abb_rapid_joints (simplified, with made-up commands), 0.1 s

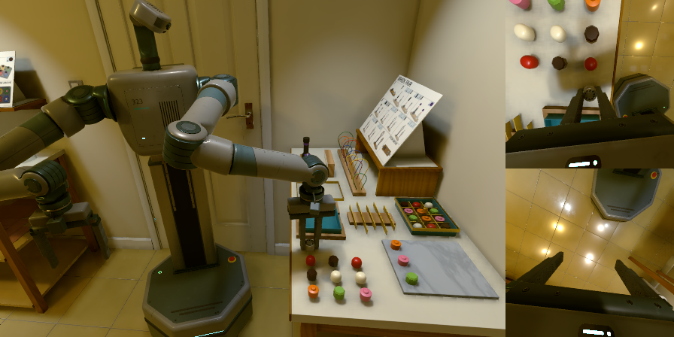R joints 61 50 -69 129 -105 100 -106, 465 -238 78, 0 0 -100, 0 100 0, 128. L joints 86 -22 109 111 -79 -73 82, 509 424 19, 0 0 -100, -13 -99 0, 30. Torso joints 726. Base. Camera 1152 160 635, -88 14 -45, 18 98 -6
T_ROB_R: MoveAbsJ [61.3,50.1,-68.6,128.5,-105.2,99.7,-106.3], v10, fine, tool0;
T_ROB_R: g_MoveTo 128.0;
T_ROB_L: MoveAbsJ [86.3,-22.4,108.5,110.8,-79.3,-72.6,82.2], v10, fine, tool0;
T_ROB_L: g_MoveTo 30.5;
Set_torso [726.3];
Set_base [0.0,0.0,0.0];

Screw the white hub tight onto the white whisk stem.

T_ROB_L: MoveAbsJ [90.1,-23.3,106.0,113.1,-83.7,-75.2,82.1], v200, fine, tool0;
T_ROB_L: g_MoveTo 0.0;
Set_base [0.0,0.1,0.0];
